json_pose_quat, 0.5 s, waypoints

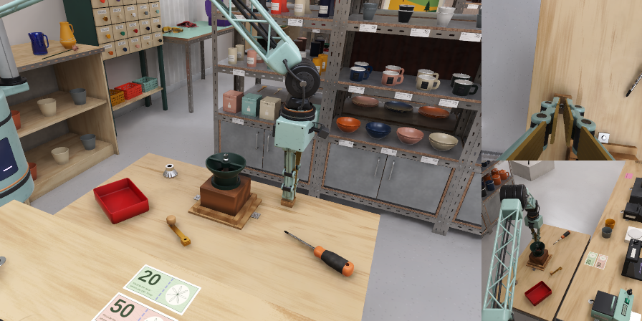R 931 363 847, 0 0 -100, 2 -100 0, 9. Base. Camera 1168 -457 1417, -38 78 -49, 89 45 2
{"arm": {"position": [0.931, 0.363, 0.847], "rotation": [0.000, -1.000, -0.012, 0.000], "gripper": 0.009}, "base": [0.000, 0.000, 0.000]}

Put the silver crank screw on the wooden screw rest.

{"arm": {"gripper": 0.050}}
